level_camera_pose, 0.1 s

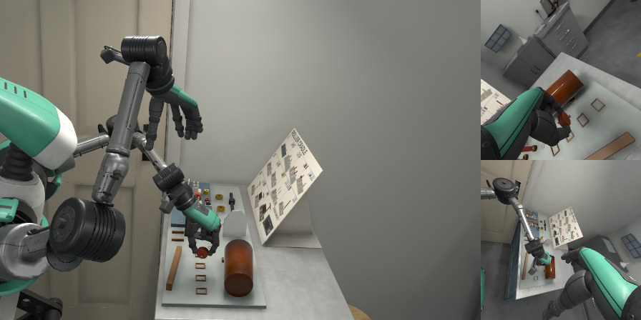R -119 344 995, 0 100 -1, 49 1 87, 96, tips 15 -12 123, 21 106 124, 4 106 125, -13 107 122, -28 104 102. L -27 699 1148, 0 100 7, -100 0 9, 13, tips 15 -26 124, 15 -65 125, 7 -44 64, -10 -41 57, -21 -41 52. Base. Camera 1648, 4 35 93, 99 -10 0
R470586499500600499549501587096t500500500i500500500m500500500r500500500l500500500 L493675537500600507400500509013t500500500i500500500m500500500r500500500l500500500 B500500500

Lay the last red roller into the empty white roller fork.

L492669549498600506400497506000t501487497i502512497m500499498
